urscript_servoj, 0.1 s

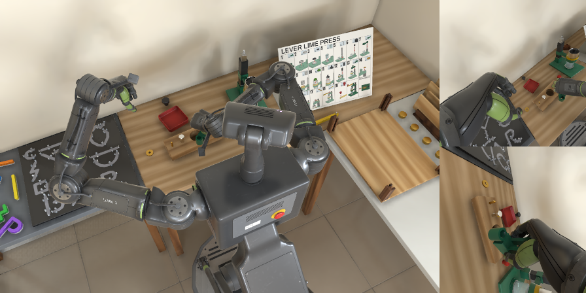R joints 95 16 -93 126 49 -99 64, 398 -7 133, 26 -38 -89, 82 57 -1, 26, tips 17 26 124, 22 67 126, 4 67 125, -13 62 121, -27 62 110. L joints 103 56 -45 105 100 -103 44, 399 226 410, -6 -25 -97, -96 26 -1, 35, tips 16 -21 125, 21 -72 125, 5 -72 125, -13 -72 122, -27 -75 109. Torso joints 335. Base. Camera -429 274 1309, 52 -21 -83, -41 -91 -3
servoj([1.6501, 0.2721, -1.6300, 2.1997, 0.8634, -1.7221, 1.1226]) # right
rq_move(186) # right
set_thumb([0.017, 0.026, 0.124]) # right
set_index([0.022, 0.067, 0.126]) # right
set_middle([0.004, 0.067, 0.125]) # right
set_ring([-0.013, 0.062, 0.121]) # right
set_little([-0.027, 0.062, 0.110]) # right
servoj([1.7896, 0.9802, -0.7854, 1.8333, 1.7408, -1.8003, 0.7739]) # left
rq_move(161) # left
set_thumb([0.016, -0.021, 0.125]) # left
set_index([0.021, -0.072, 0.125]) # left
set_middle([0.005, -0.072, 0.125]) # left
set_ring([-0.013, -0.072, 0.122]) # left
set_little([-0.027, -0.075, 0.109]) # left
set_torso([0.335])
set_base([0.000, 0.000, 0.0000])

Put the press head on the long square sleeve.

servoj([1.7165, 0.4933, -1.5879, 2.2578, 0.9129, -1.5440, 0.8863]) # right
rq_move(226) # right
set_thumb([0.016, 0.055, 0.113]) # right
set_index([0.021, 0.047, 0.120]) # right
set_middle([0.004, 0.058, 0.122]) # right
set_ring([-0.012, 0.058, 0.120]) # right
servoj([1.7953, 0.9775, -0.7852, 1.8277, 1.7416, -1.8048, 0.7729]) # left
rq_move(160) # left
set_index([0.021, -0.073, 0.125]) # left
set_middle([0.004, -0.072, 0.125]) # left
set_torso([0.333])
set_base([0.000, 0.000, 0.0002])
